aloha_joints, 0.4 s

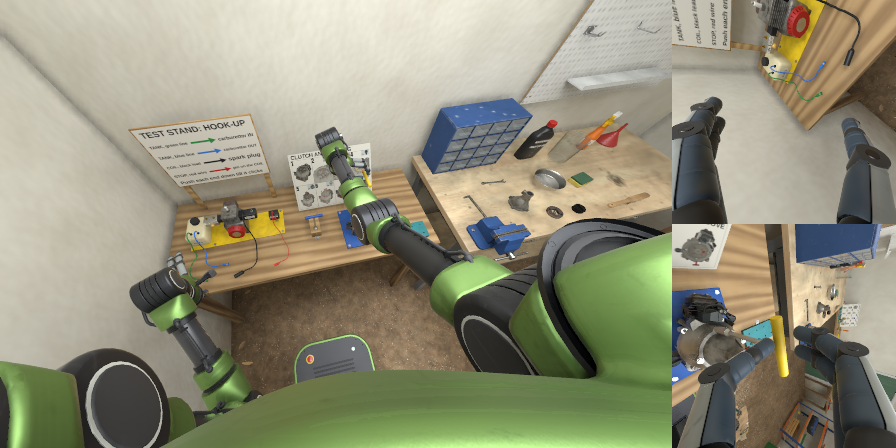R joints -9 47 48 -14 -96 96, 726 -260 1157, 3 -81 -58, 2 -58 81, 21, tips 0 -19 145, 12 19 147, -12 19 147. L joints 26 -15 135 0 -109 0, 425 385 1148, 69 33 -65, -58 -28 -76, 126, tips 0 75 145, 12 -74 147, -12 -74 147. Torso joints 842. Base. Head -12 58. Camera 102 -14 1833, 52 -11 -85, -21 -98 0
[0.449, -0.269, 2.350, 0.002, -1.908, -0.001, 1.00, 0.000, 0.075, 0.145, 0.012, -0.074, 0.147, -0.012, -0.074, 0.147, -0.157, 0.818, 0.836, -0.252, -1.673, 1.670, 0.17, 0.000, -0.019, 0.145, 0.012, 0.019, 0.147, -0.012, 0.019, 0.147, 0.842, 0.000, 0.000, 0.000, -0.208, 1.014]

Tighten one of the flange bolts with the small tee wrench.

[0.449, -0.270, 2.352, 0.002, -1.908, -0.001, 1.00, 0.000, 0.075, 0.145, 0.012, -0.074, 0.147, -0.012, -0.074, 0.147, -0.146, 0.534, 1.426, -0.233, -1.832, 1.015, 0.17, 0.000, -0.019, 0.145, 0.012, 0.019, 0.147, -0.012, 0.019, 0.147, 0.842, 0.000, 0.000, 0.000, -0.208, 1.014]
